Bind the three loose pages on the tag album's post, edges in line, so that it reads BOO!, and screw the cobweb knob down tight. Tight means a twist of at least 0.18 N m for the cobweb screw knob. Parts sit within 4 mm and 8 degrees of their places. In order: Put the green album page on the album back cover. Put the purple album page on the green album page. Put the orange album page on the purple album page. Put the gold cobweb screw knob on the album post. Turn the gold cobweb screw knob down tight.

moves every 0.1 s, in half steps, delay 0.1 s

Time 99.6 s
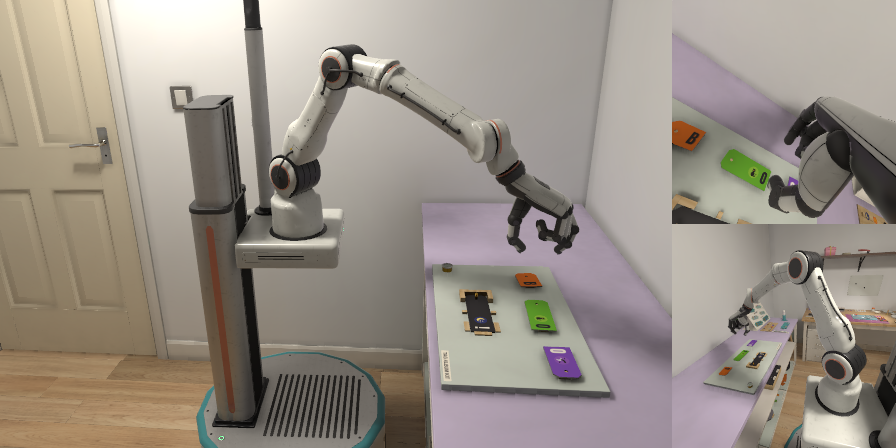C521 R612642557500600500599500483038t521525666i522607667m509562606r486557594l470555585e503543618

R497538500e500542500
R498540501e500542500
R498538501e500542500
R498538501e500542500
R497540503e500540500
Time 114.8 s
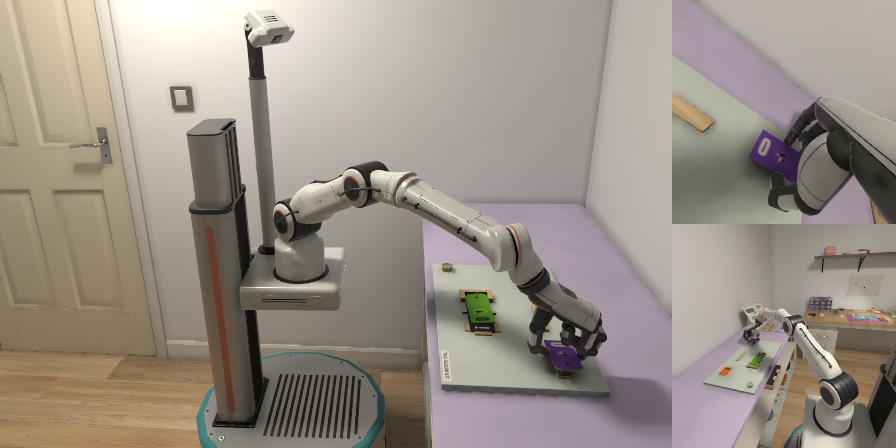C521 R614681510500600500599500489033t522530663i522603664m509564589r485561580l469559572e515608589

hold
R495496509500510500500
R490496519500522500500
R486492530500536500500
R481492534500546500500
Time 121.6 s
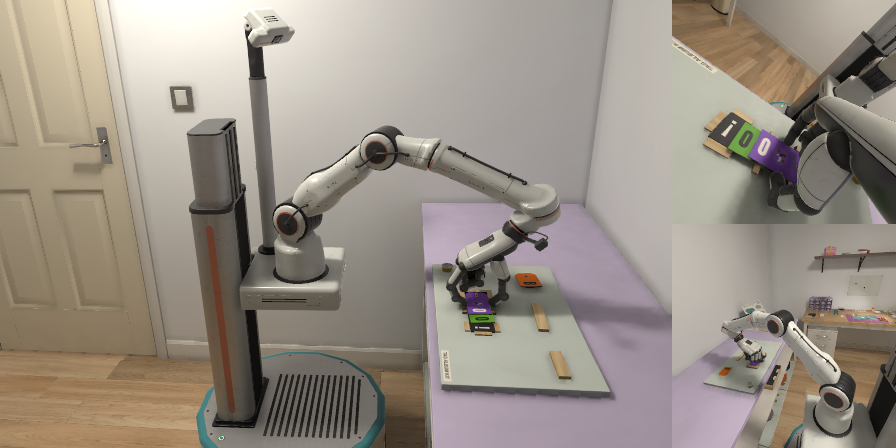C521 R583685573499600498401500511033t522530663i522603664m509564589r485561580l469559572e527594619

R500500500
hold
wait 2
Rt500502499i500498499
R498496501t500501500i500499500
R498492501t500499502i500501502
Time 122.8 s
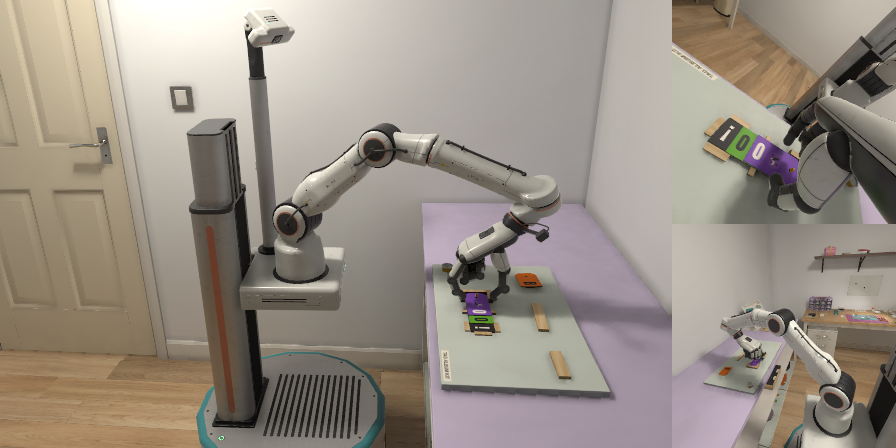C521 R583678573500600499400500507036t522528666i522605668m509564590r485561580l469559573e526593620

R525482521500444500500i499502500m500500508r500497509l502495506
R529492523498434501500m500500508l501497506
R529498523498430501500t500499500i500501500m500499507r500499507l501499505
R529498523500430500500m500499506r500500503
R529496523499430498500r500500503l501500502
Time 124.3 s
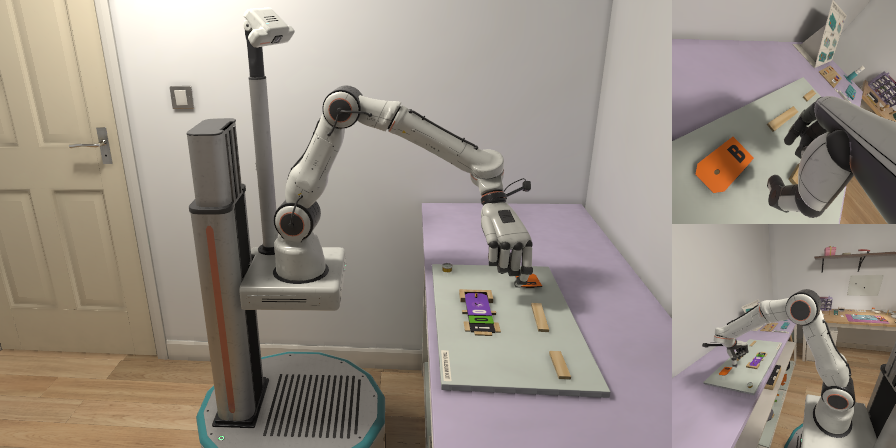C521 R608675590499600500528500404038t522526666i521607668m509562605r486557594l469555584e502571641

R526498520502432499500
R525498518503436497500
R524496517502442496500
R520496515502448496500
R517498512502456496500
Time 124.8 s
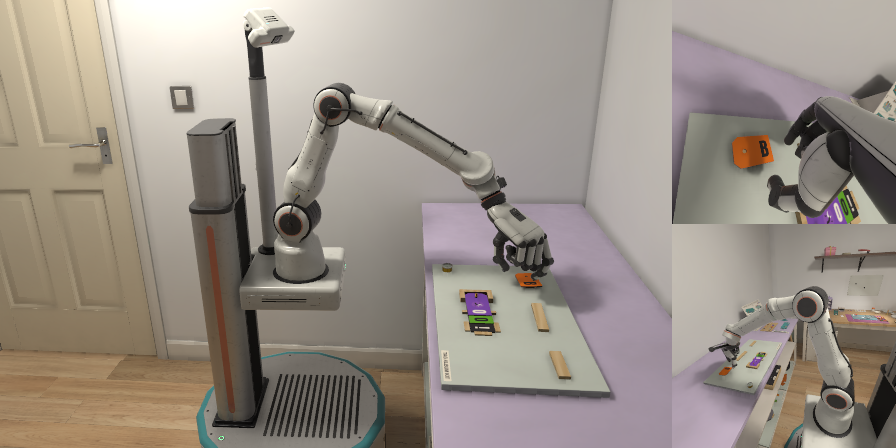C521 R615675596499600499578501437038t522526666i521607668m509562605r486557594l469555584e497569640

R516498510503460497500
R516498510503460497500
R515498509503462497500
R515498509502462499500
R516498510502464499500
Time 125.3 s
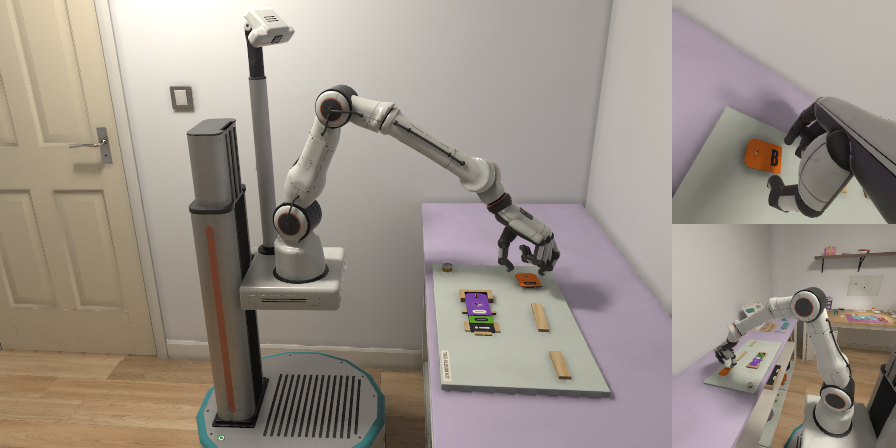C521 R620675599499600499596501472038t522526666i521607668m509562605r486557594l469555584e498570637

R513498510503468497500
R511498507503474497500
R505496503503486497500
hold
hold
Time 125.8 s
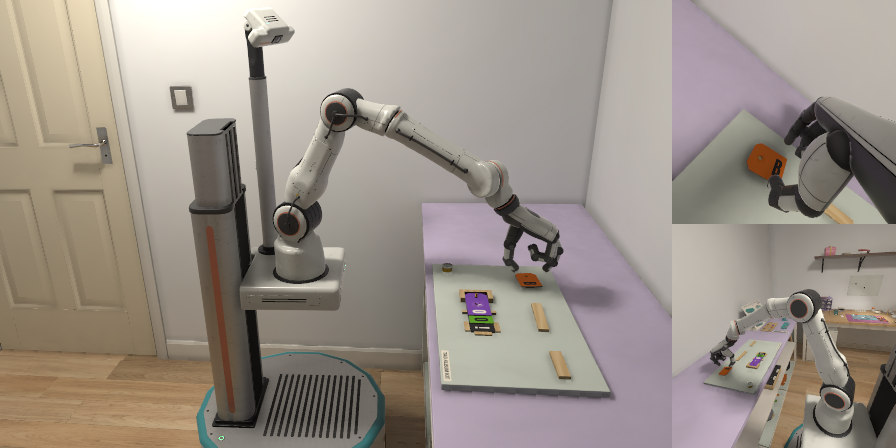C521 R623675601500600499600500495038t522526666i521607668m509562605r486557594l469555584e502572634

hold
R497512500500500500500
R494526499
R493532501500498500500
R494530502
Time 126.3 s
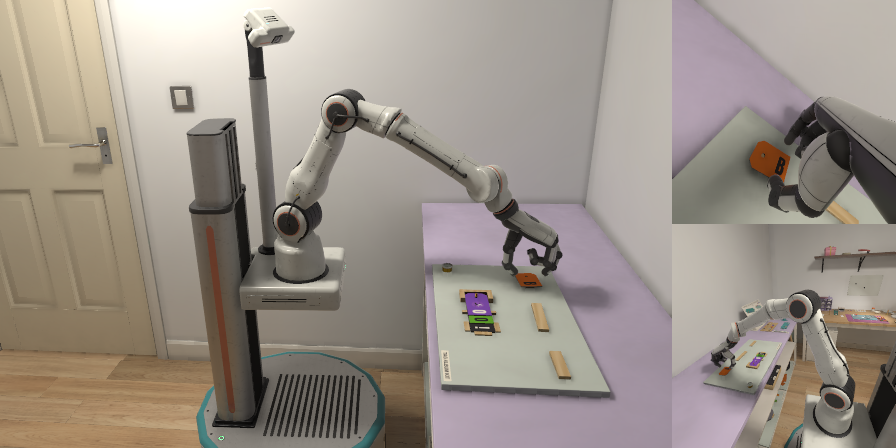C521 R623679601500600500600500495038t522526666i521607668m509562605r486557594l469555584e502572633

R496524501
R497518500
R500512500
R498510501t500502497i500498497
R498506501t500503500i501497500m500500499r500500499
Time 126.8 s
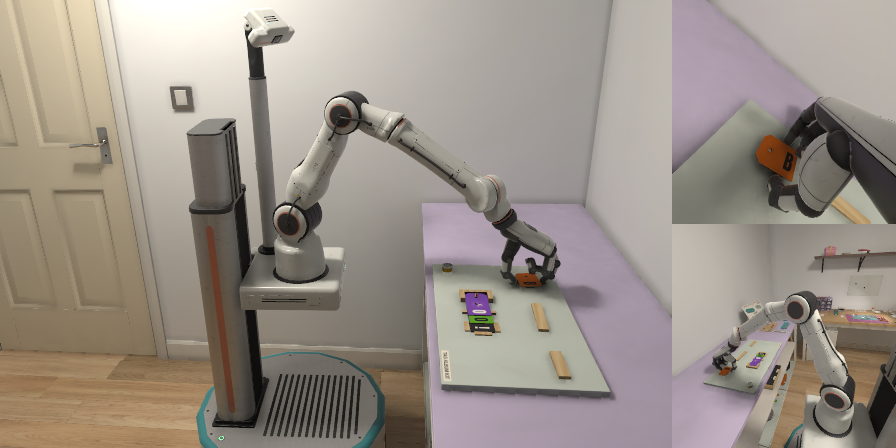C521 R623684601500600500600500495038t522525666i521607668m509562605r486557594l469555584e504573633

R498508501t500505499i501496499m500500495r500500496l501501497
R498508501t501506499i501495499l501501496
R498512501m500500495r500500496
Rm500500496r500500496l501501496
Rt500505499m500500496r500501496
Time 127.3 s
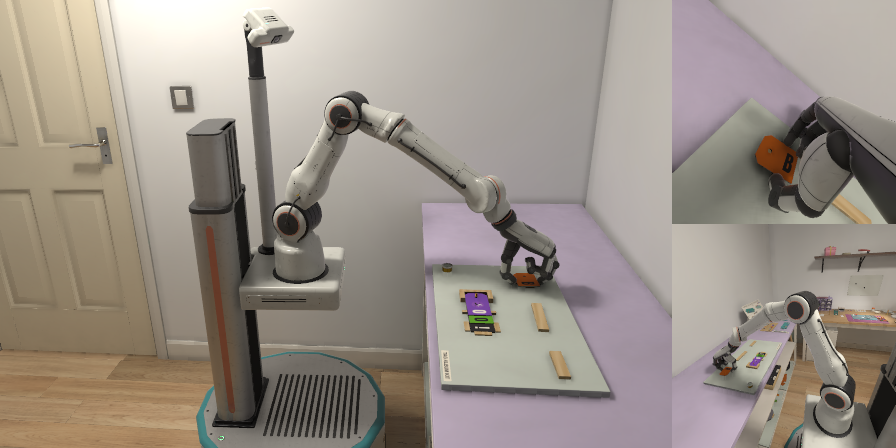C521 R622685601499600500600501495034t522527664i522602665m509562599r486557589l470556581e505573632

Rm500500496r500501496l501501497
Rt500506499i500499499m500500496r500501496l500501497
Rm500500496r500501496l500501497
R500504500m500500496r500501496l500501497
R500502500i500499499m500501496r500501497l500501497
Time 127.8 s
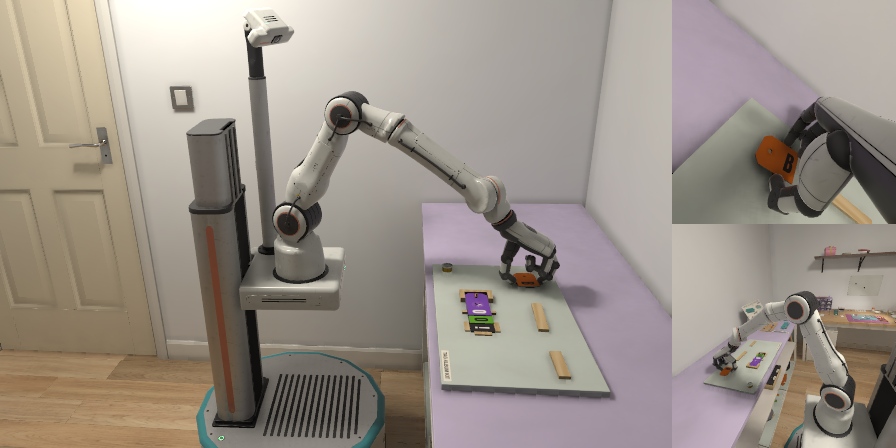C521 R622685601499600500600501495035t521526663i522602664m509562593r486558584l470558576e505573632

R500498500t500506499r499501497
R500490500t501506499m500501498r499502498
R498484501i501497499
R498478501t501503499r500502499
R498478501t500503499
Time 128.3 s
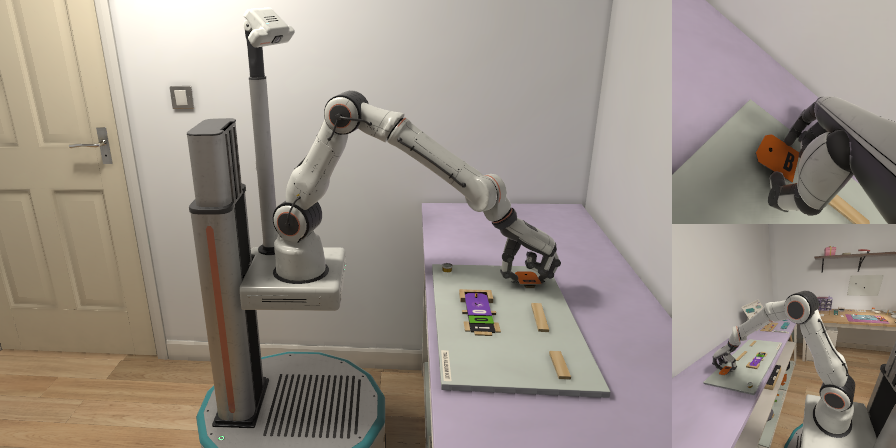C521 R623683601500600500600500495033t522530663i522603664m509564589r485560580l469559573e504573633

hold
Rt500503499
hold
hold
R484494490
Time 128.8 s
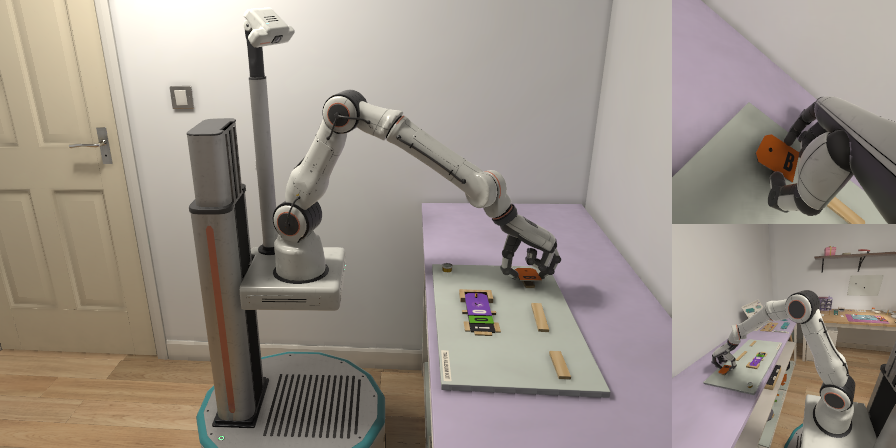C521 R623681601500600500600500495033t522530663i522603664m509564589r486561579l469559573e503572633

R467492478
R448492465502502499500
R435492455502504499500
R426492447
R422494445501504502500
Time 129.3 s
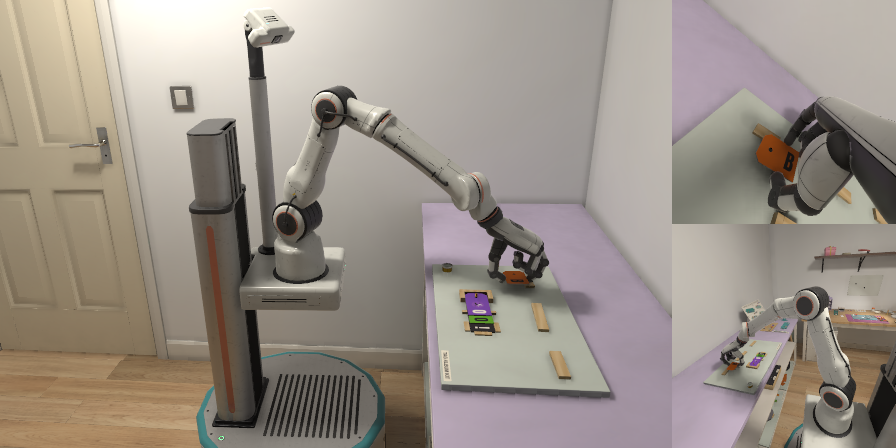C521 R610680593501600500600499494033t522530662i522603664m509564589r486561579l469559573e496570633

R418498443501504502500
R419500445501504502500
R424504448
R434506453501502502500
R448506465
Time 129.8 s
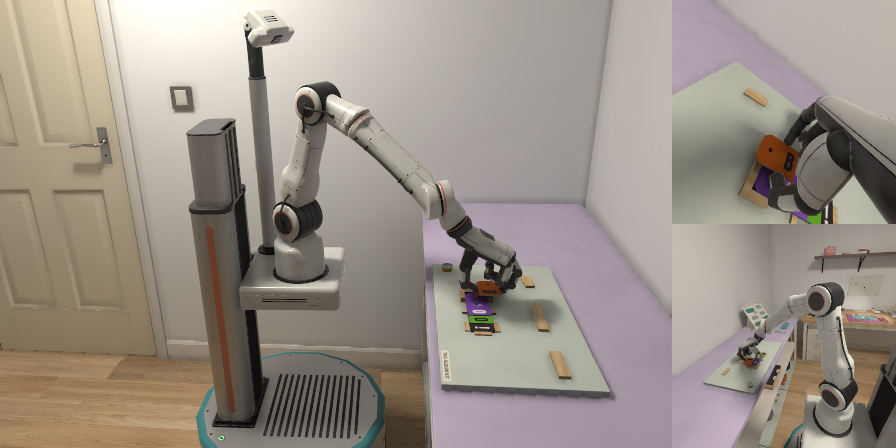C521 R589680579502600501600498491033t522530662i522603664m509564589r486561579l469559572e485566633

R468504480
R484502490
hold
hold
hold
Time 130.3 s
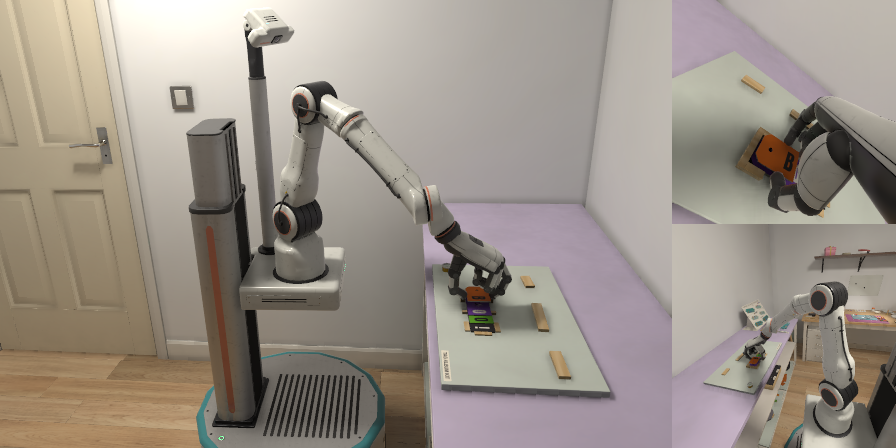C521 R583681575502600502600499490033t522530662i522603664m509564589r486561579l469559572e483566632

R498504501
R497508500503500500500
R497508500
R499504498
R498504501
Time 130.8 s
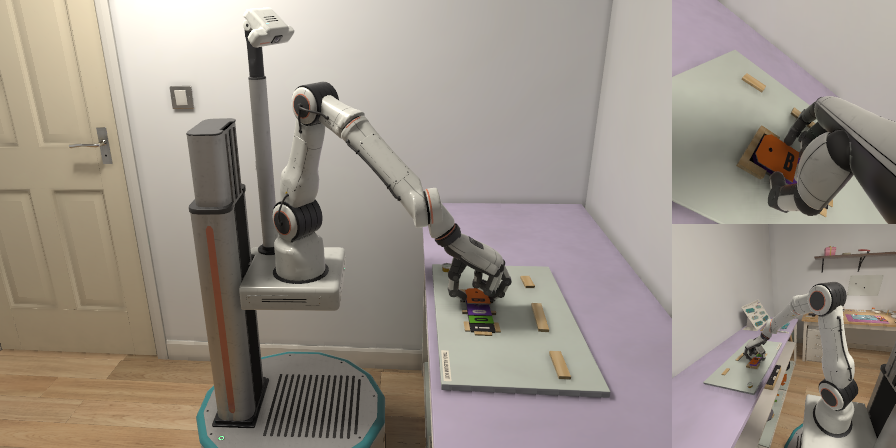C521 R583682574501600503600499490033t522530662i522603664m509564589r486561579l469559572e484566631

R500504503
R498504501
R497502500
R499502498
R500502500
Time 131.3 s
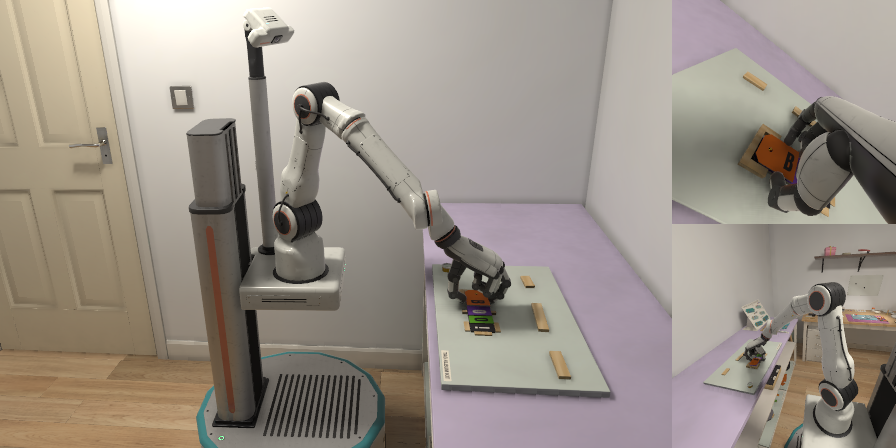C521 R583683575501600503600499490033t522530662i522603664m509564589r486561579l469559572e484566631

R500502503
R498502504
R497502500
R500502497
hold
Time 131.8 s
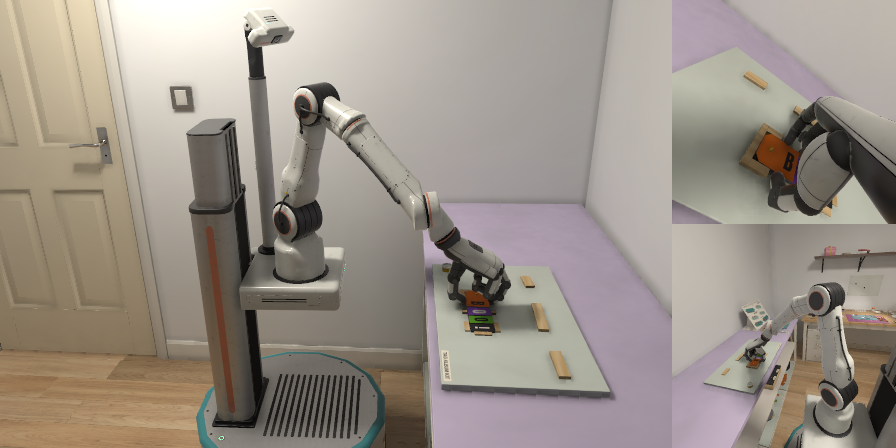C521 R583684575501600503600499490033t522530662i522603664m509564589r486561579l469559572e484567631

R500500503
R497500503
hold
hold
hold
hold
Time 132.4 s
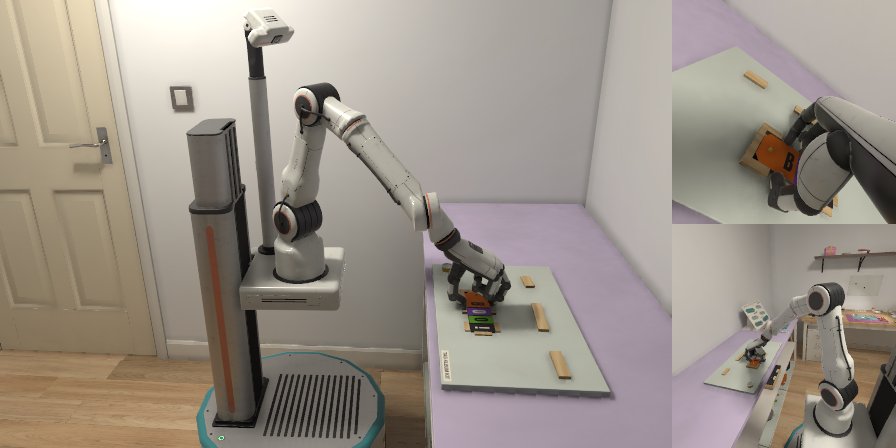C521 R583685575501600503600499490033t522530662i522603664m509564589r486561579l469559572e485567630

R500498500t500502499i500497499
R500496500t500501500i500499500
R498492501t500500501i500501501
R498486501t500500502i500502503
R500470500t500499503i500501504
R500456500
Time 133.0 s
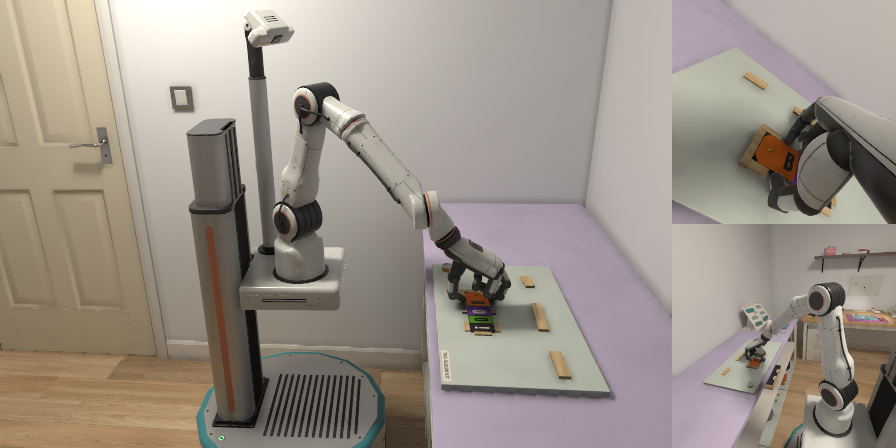C521 R583683575501600503600499490034t522529663i522604665m509564589r486561579l469559572e484566631

R498454501i500500501m500499504r500499502l500499502
R497462500t500498501i500501499m500498509r500495505l500498505
R498476501i499502499m500497511r500497508
Ri499502500m500499510r500499505l501498508
Rm500500507r500500503l501500505
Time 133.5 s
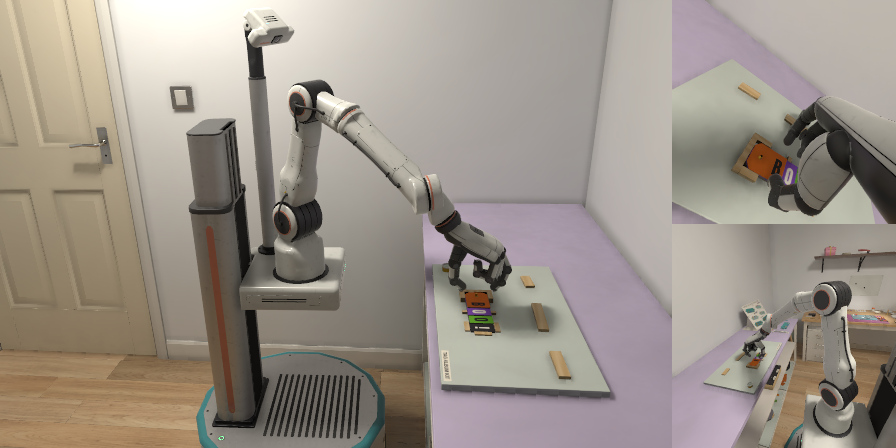C521 R583673575501600503600499490036t522527666i522606667m509561597r486557584l469557577e481565634

Rm500501505r500500503l500501504
Ri500501500l501500502
Rt500495503i499506504r500500503
Rt501484508i499519509r500500503
Rt501472510i499529510r500500503l501499501
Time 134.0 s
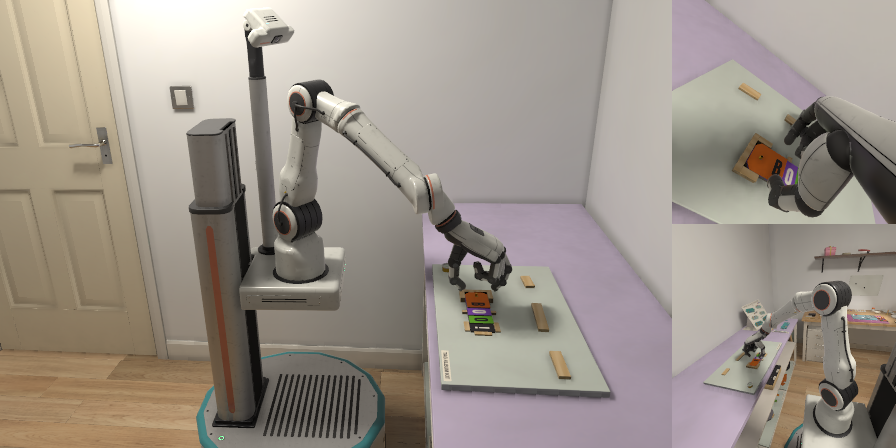C521 R583674575501600503600499490039t522525667i521609669m509562605r486557590l470556583e481565634

Rt498472507i501532504r500500503
Rt500477502i502518501l500499501
Rt503486499i502510498l500500501
Rt501492498
hold
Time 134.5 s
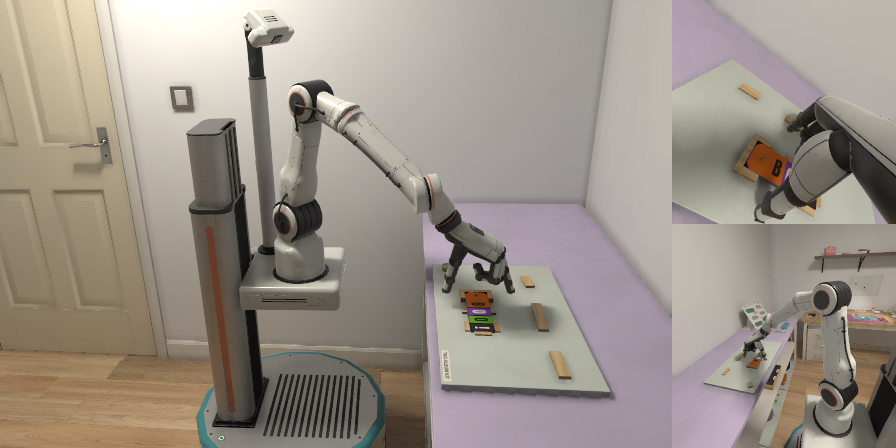C521 R583674575501600503600499490095t522488676i522646677m509562605r486557593l470555584e481565634

hold
R495496517t499509501i500494501
R489494534t499515502i499489501
R485492551t499517501i499490500
R485492561497500500500t500513500i500494498
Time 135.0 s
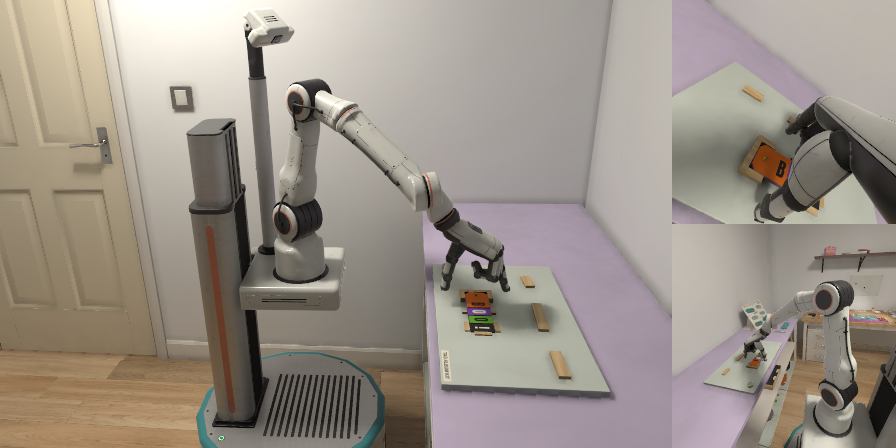C521 R582673578501600503600499490085t522493676i522637680m509562605r486557594l470556585e479564636

R483492565t500511500i500494499
R482494566t500512500i500489500
R483494565t500513500i500487500
R482496566t500511500i500488500
R482498566500500503500t500509500i500489500
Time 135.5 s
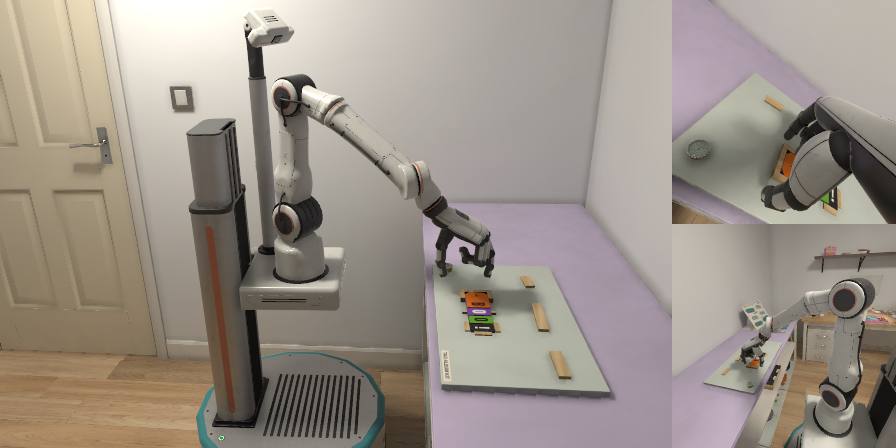C521 R578672596502600501599499490057t521514677i521622678m509562605r486557594l470556585e468563647

R482500566t500509500i500488500
R483500565500500500500t500499500i500498500
R483504565t500504499i500495499m500500497r500500497l500500497
R483506565500500500500t500501500i500497500m499500500r499500500l501500500
R484506562t500504500m500500501r500500501
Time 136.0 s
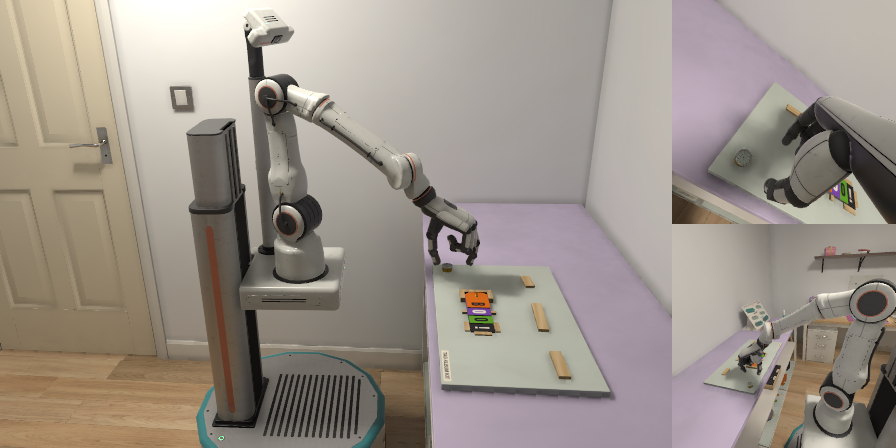C521 R574672614501600500599499490043t521522677i521610678m509562605r486557593l470556584e456563653

R488504549501500502500i500499500m500500502r500500502
R492504535t500506499i500494499m500500498r500500498l500500498
R497502518t500501500i500498500m500501500r499500500l499500500
R497500505t500504500i500495500m500500498r500500498l500500499
Rt500499501i500503501m500500502r500500502l501500501
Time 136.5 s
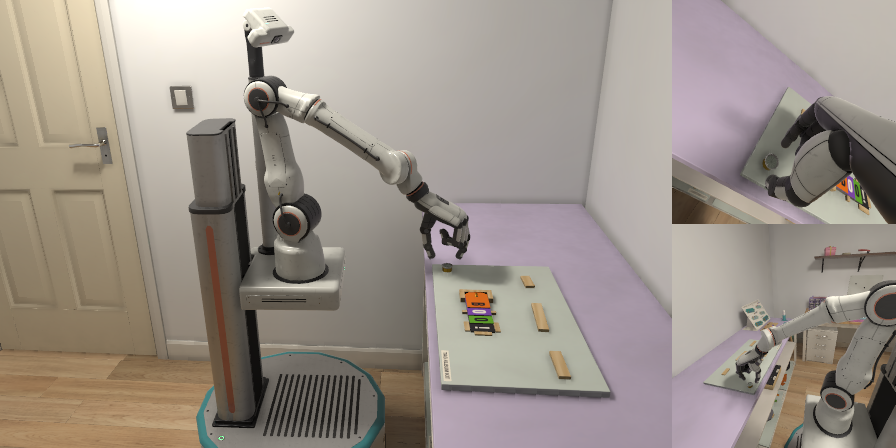C521 R571673625500600499599499489034t522528676i521604677m509562604r486557593l470556584e449564654

Rt500499500i500502500l501500501
hold
hold
R502500499
hold
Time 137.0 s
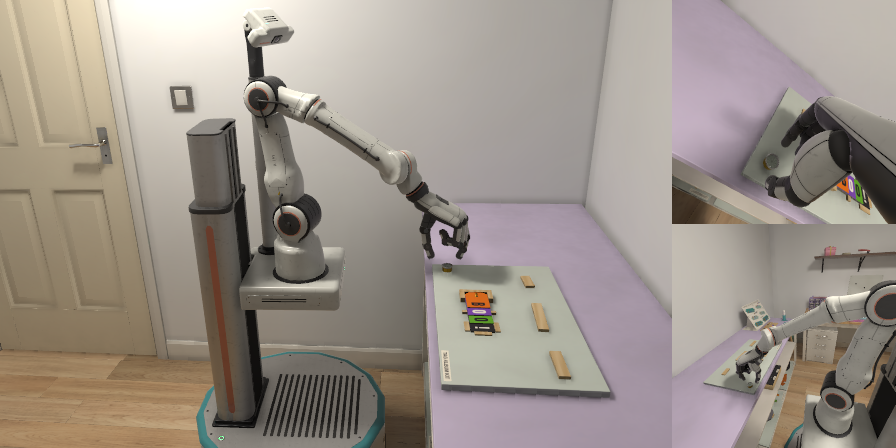C521 R571673626500600500599500489036t521527676i522606678m509562606r486557594l470555585e449564654

hold
hold
R504512499t500505500i500496500
R509524498
R506528498t500505500i500496500
R502520499t500504500i500496500
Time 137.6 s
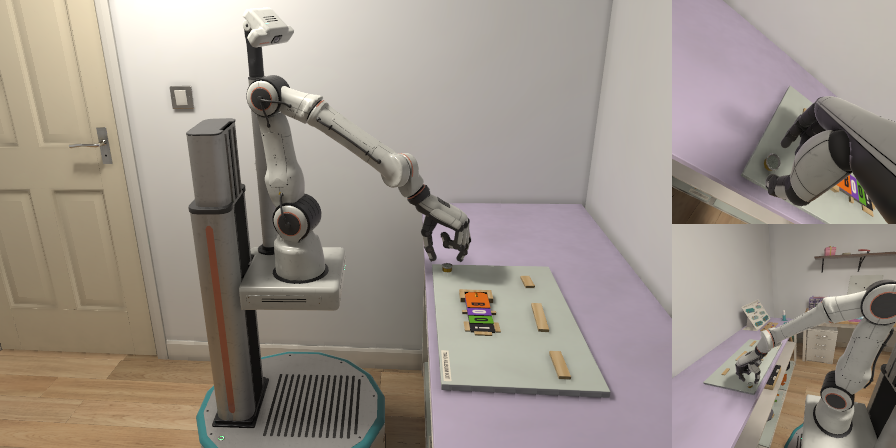C521 R572676625500600500599500489031t521530676i522603678m509562606r486557594l470555585e452564653

R500520500t500501500i500498500r500500499l500500499
R500516500t500505499i500495499m500500497r500501497l500500497
R500510500t500499500i499500500m500501500r500500499l501500500
R499502498t500503500i500497500m500500499l501500500
Rt500499501i500500501m500500502r500500502l501500502
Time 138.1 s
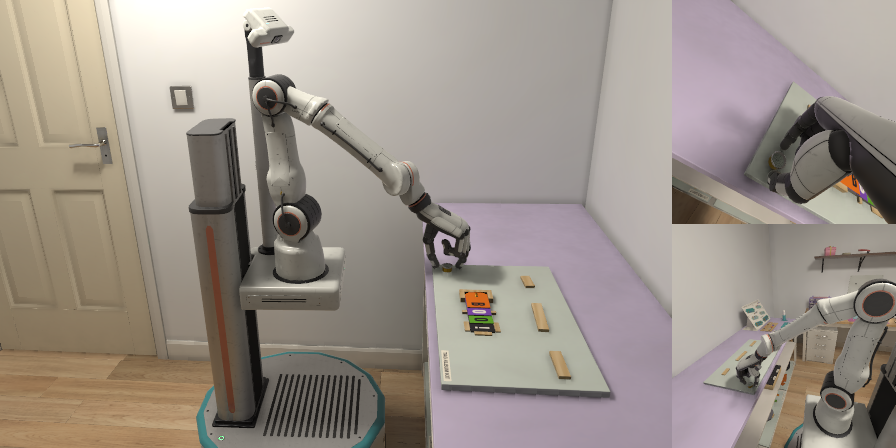C521 R572681625500600500599500489024t522535676i522599677m509562604r486557592l470555583e455563652

Rt500501500i500498500m500500501r500500501l500500501
Rt500506499i500494499m500500498r500500497l500501498
Rt500504500i500495500m500500501r500499500l500501500
Rt500509500i500491500m500500501r500500501l500500501
Rt500509501i500490501r500500502
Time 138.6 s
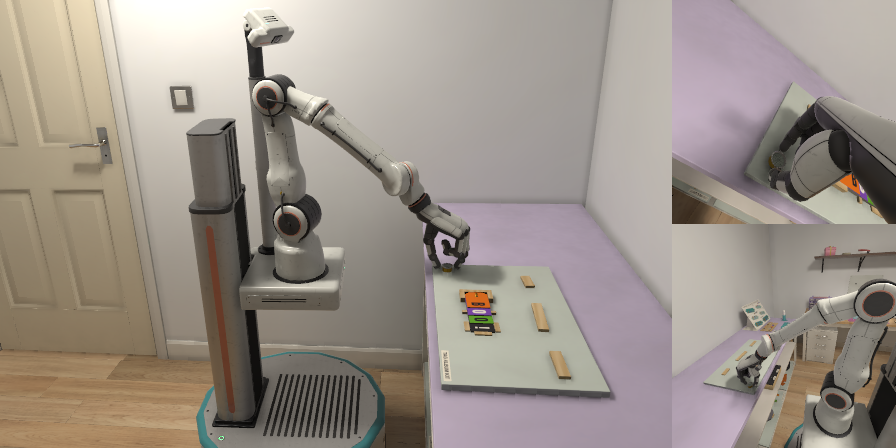C521 R572681625500600500599500489018t522539676i522594678m509561604r486557592l470556584e455563652

Rt500499500i500499500l500499500
Rt500501499i500497498m500500499r500500499l501500498
Rt501505498i501494497m500499495r500500496l501501496
Rt501509498i501492498
Rm500500495r500500496l501501496
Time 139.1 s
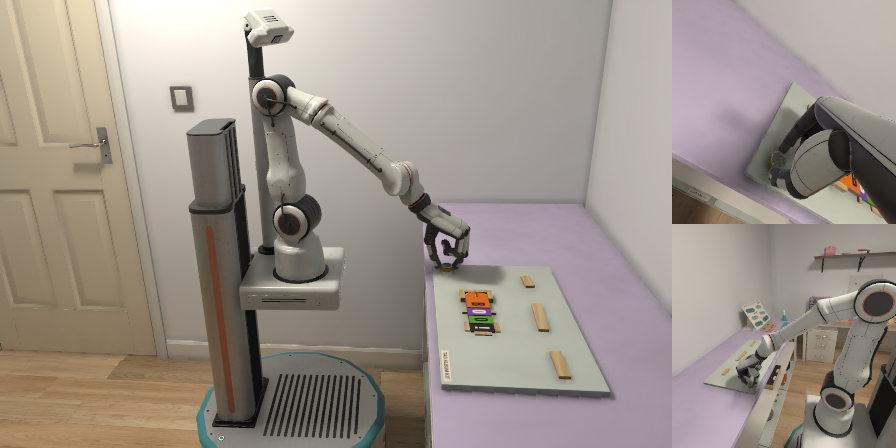C521 R572681625500600500599500489013t522542676i522590677m509561603r486557591l470556582e455563652

Rt501509498i501492498m500500495r500500496l501501496
Rr500500496
Rt501509498m500500496r500501496l500501497
R500496500m500500496r500501496l500501497
R500492500
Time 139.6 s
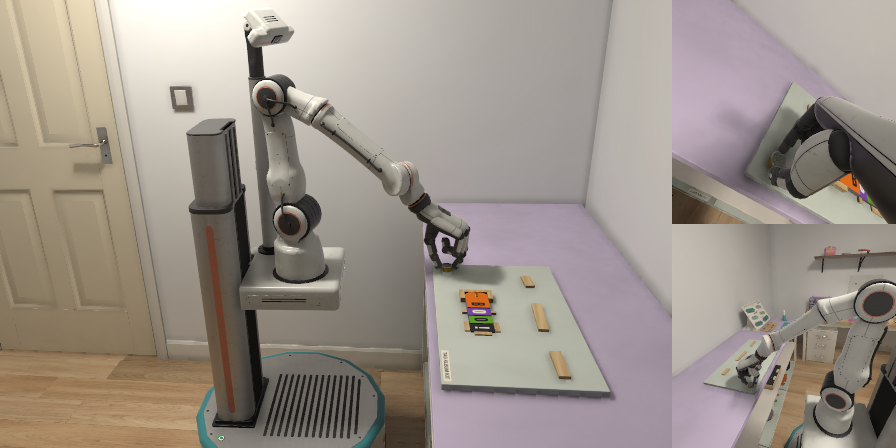C521 R572681625500600500599500489012t522542676i522589678m509561596r486557585l470558577e455563652

R500488500t500510498m500500496r499501496l500501497
R500484500
R500482500m500501497r499501497l500501497
R499480498
Rt501509498i501491498m500502498r500502499
